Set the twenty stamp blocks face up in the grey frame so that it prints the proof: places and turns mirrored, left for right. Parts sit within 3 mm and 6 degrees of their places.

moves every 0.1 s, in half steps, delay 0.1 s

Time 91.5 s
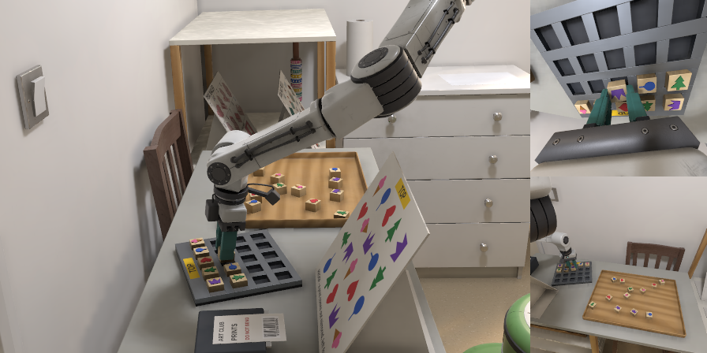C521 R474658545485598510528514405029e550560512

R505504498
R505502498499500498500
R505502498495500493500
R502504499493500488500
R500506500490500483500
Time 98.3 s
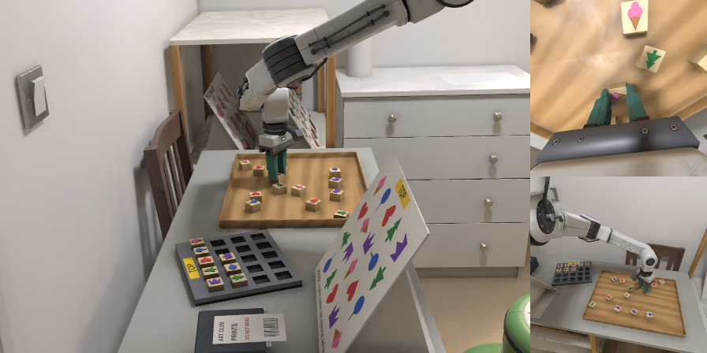C521 R504658664500600501439501421029e511563590

R496424486501486502500
R491416465502480504500
R482418440502478504500e484450424
R476430416502478504500e491450406
R472444401501478502500e502458396
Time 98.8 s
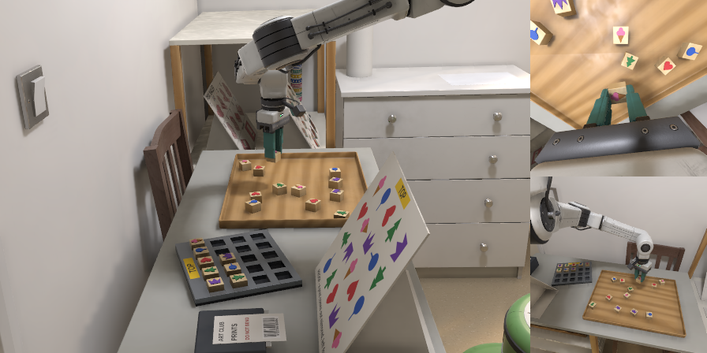C521 R500638652497600502453500411029e507550573

R471458395503478501500e513466391
R470466393503476503500e522470392
R469472391503478503500e529472398
R467478390502478504500
R467486390503478503500
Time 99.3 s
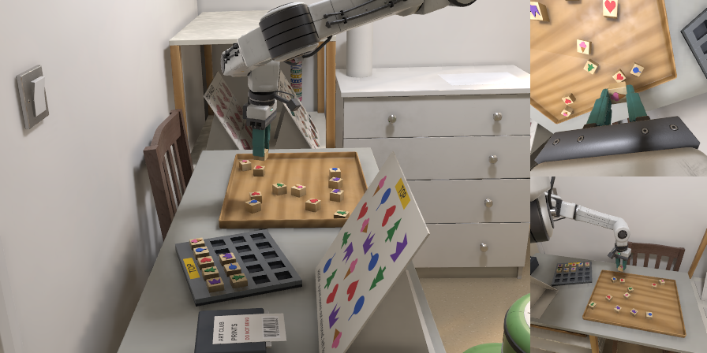C521 R492629623493600504473502404029e513542545

R469492389503478503500e551488408
R468498387503478503500e551486418
R468504387503478503500e555492426
R468512387503478503500e558504433
R469518389503478503500e558508439
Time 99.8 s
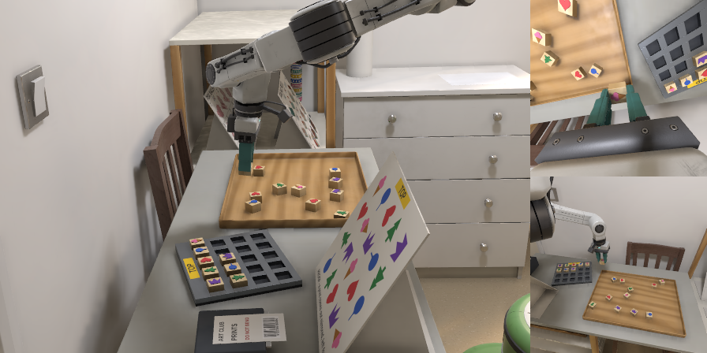C521 R483630593490599506493505400029e528541523

R469524391503478503500e556512449
R468532394503478503500e553516457
R470542397506478504500e549526467
R472552401506478504500e544536476
R476560416505478502500e533544490
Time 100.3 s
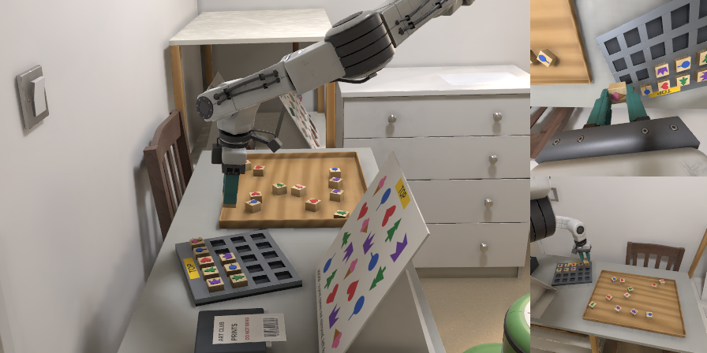C521 R475640565486599508513510401029e541547513

R483564442503478503500e522546501
R490556467503480503500e513536505
R495542485503486503500e507528506
R498524495e504518505
R500508500500498500500
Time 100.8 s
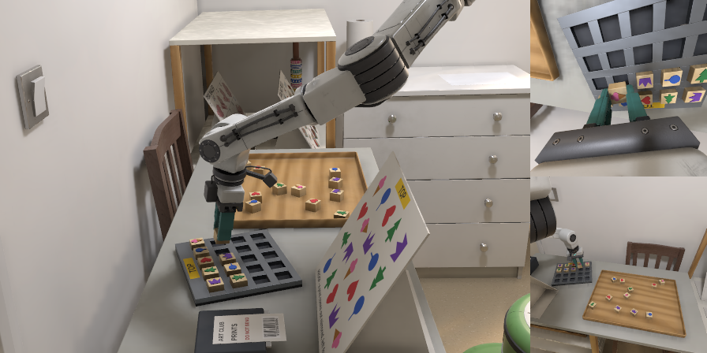C521 R472653556483598509527514405029e545556513

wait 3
R500498500
hold
hold
R498514501
R498528501501500497500
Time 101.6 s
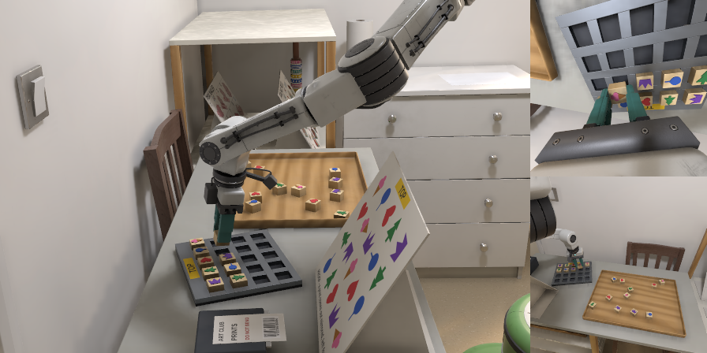C521 R472653556483598509527514405029e545557514

R498528501
R500518500
R502510499
R504504498
R505500498498500496500
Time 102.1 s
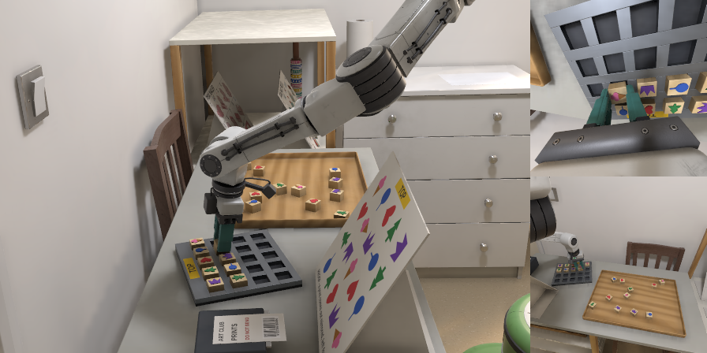C521 R472658556485598510528514405029e544560516

R505500498497500493500
R502502499494500487500
R500506500490500483500
R499508503489500481500
R499508503490500483500
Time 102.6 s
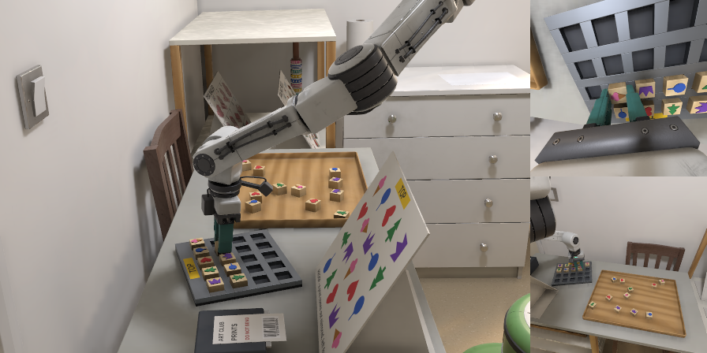C521 R472659556495600504528505404029e538559521

R498508501493500490500
R498508501
hold
hold
R498502501500500500511
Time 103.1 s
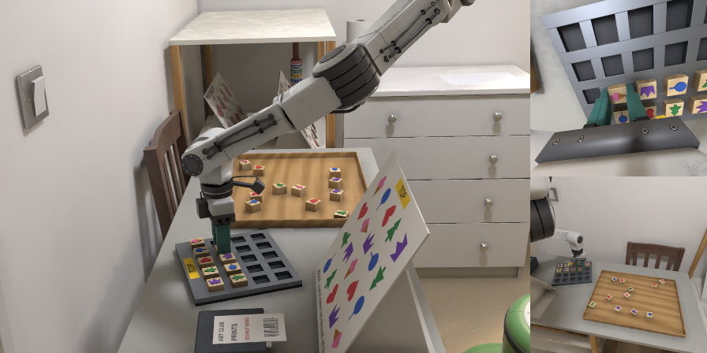C521 R472661556502600500529500404029e535560524

hold
hold
hold
R500496500
R500478500
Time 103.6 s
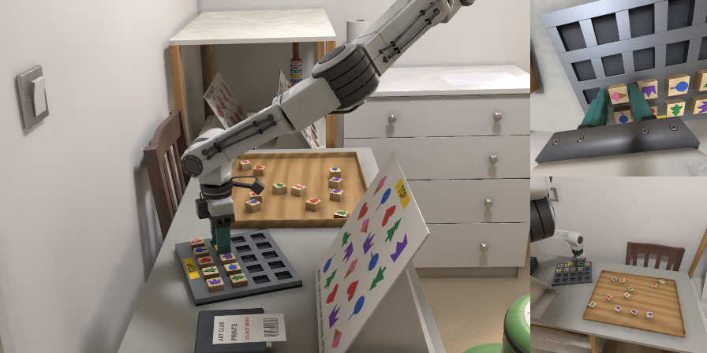C521 R472661556502600500529500404040e534560524

R502456504500502500500e501468482
R505434515501504502500e497452477
R507422532500504500500
R513420555500504500500
R518426580
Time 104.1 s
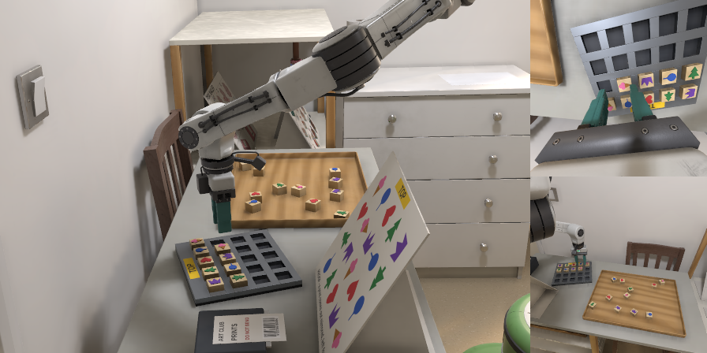C521 R473644563501600500526500403040e533549520

R522438595500504500500e472464515
R524450603e464470527
R525464607500504500500e460482537
R525476611e457494547
R526490613500502500500e455504557
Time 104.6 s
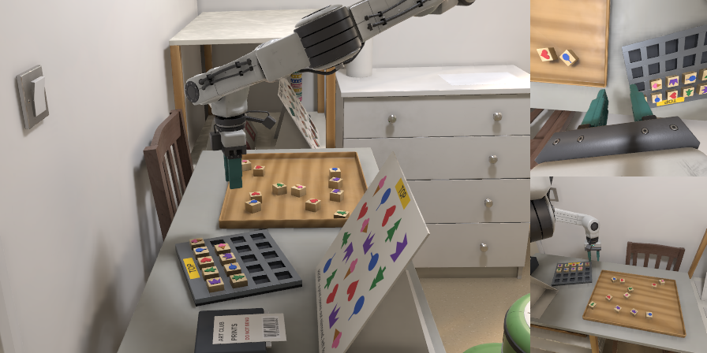C521 R480632590500600500523500403040e524543528

R526502613500504500500e455510566
R525516611e459520571
R524528610502504499500e462528578
R524544605
R522556595500502500500
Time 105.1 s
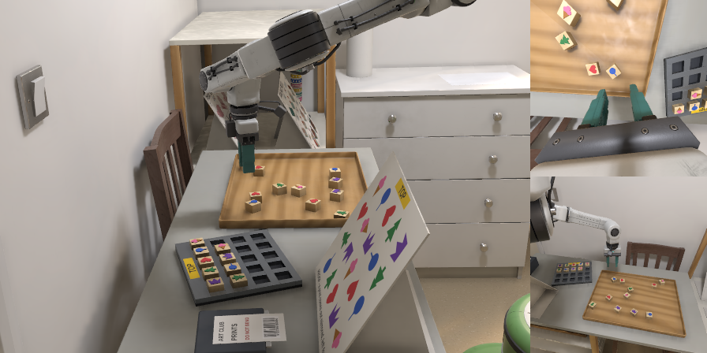C521 R487638620501600500520500402040e513549548

R516562572501504502500
R512560547501504502500
R506548524e498524531
R502532510500502500500e499512518
R501514502
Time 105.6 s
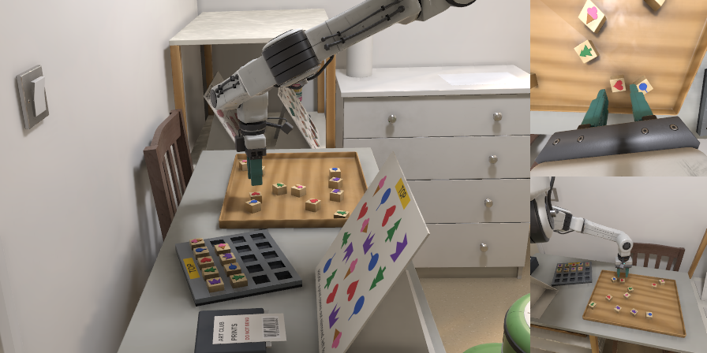C521 R489652631500600500518500402040e512558560

R500504500501502502500
R500500500
hold
hold
R500516500
R501532502499502498500
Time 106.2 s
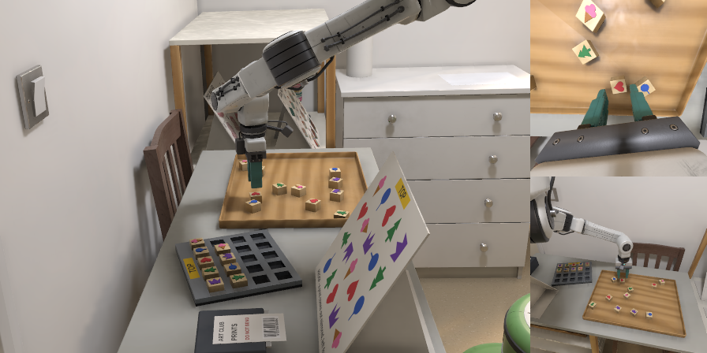C521 R489653631499600500517501401040e512559560

R501536502
R500532500
R500524500
R500514500
R500506500
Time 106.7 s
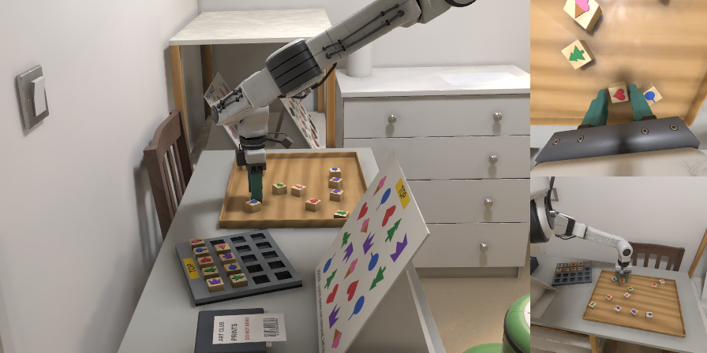C521 R489661632500600500516500401040e514564563

hold
hold
hold
R500500500500500500460
hold
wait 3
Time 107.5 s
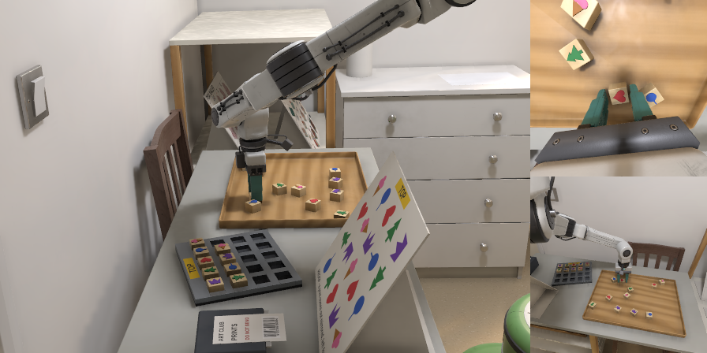C521 R489662632500600500516500401031e514564563

hold
hold
hold
R502488499
R502466499
R498442495501506502500e487462481
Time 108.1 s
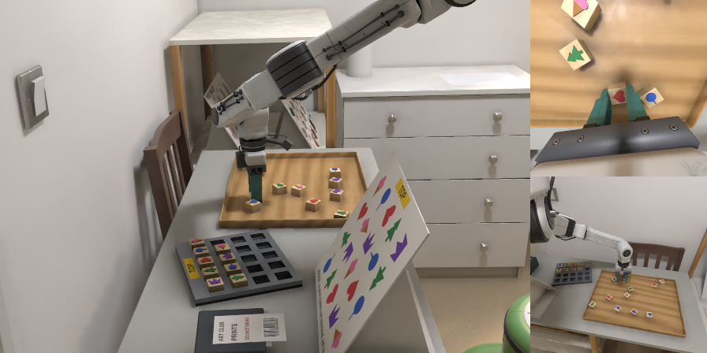C521 R489660631500600500516500401029e514562562

R495424489501518502500e485446472
R489416465502532504500e492438451
R483414436502544505500e503434429
R474422411501556506500e516430412
R469438396500564509500e529436406
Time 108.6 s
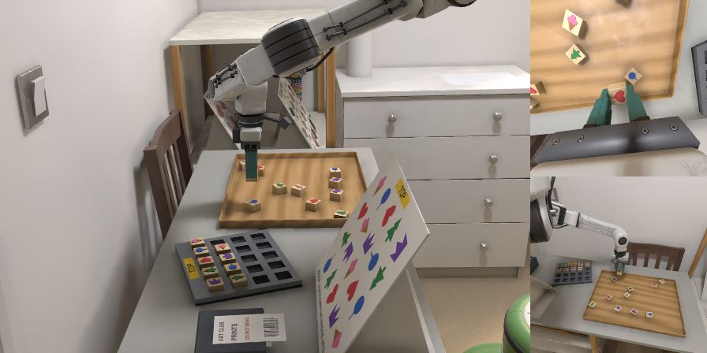C521 R486639621496600502489502401029e513546546

R466460388500568509500e540452408
R464478383500570509500e547464414
R463498381499570512500e551478423
R463516381497570512500e552492434
R463536387497566512500e547510449
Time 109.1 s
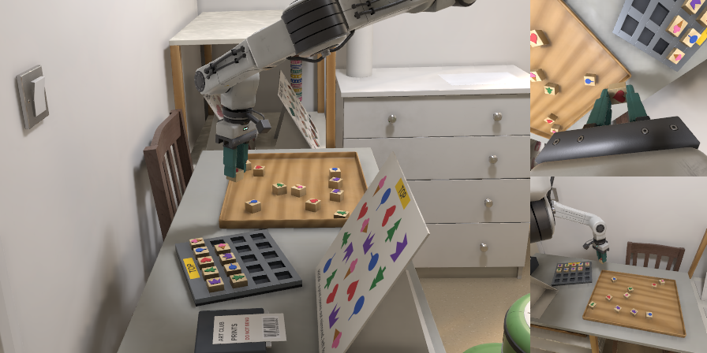C521 R477633591489599506432497426029e525537525

R465556395495560513500e541532464
R471566414496552511500e532542479
R480568441495542509500e521544493
R490558467497530508500e512538501
R495542485498518505500
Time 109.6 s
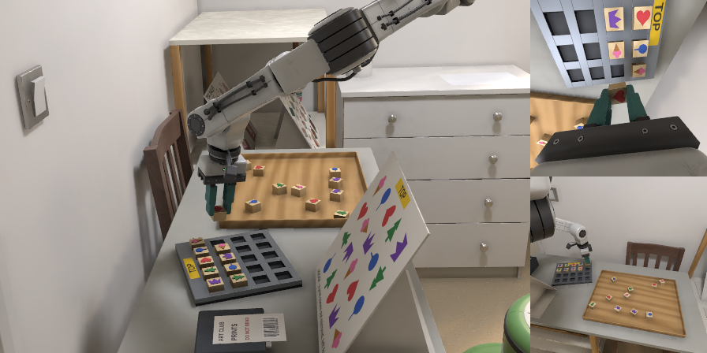C521 R469648569484598509407488465029e533547519

R498522495
R500510500
R501502502500502500500
hold
R500498500
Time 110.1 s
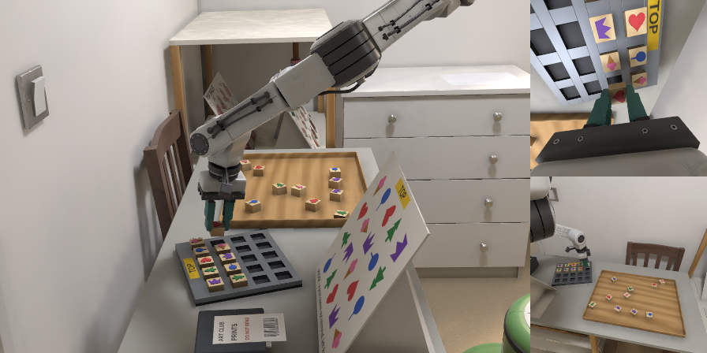C521 R469653567483598509405486471029e533550520

hold
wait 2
R502514499
R501526497
R501526497
R502518499
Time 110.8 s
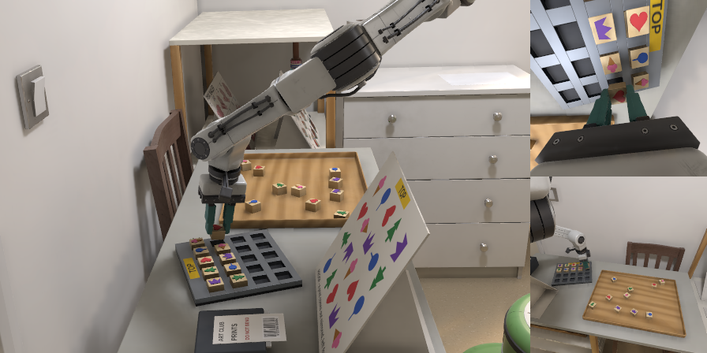C521 R469656567483598509405487471029e534553521

R504510498501500502500
R504504498
R505502498499500498500
R505502498497500493500
R504504498494500485500
